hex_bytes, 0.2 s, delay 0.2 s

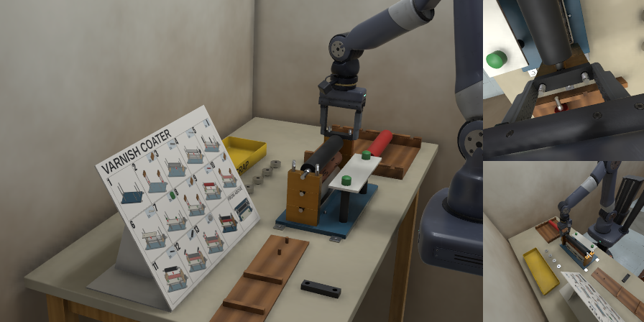R 264 559 1635, -1 100 0, -91 -1 42, 76. Base. Camera 705, 1 37 93, 100 -2 0

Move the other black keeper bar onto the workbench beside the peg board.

7FF80674F800800800671800800800
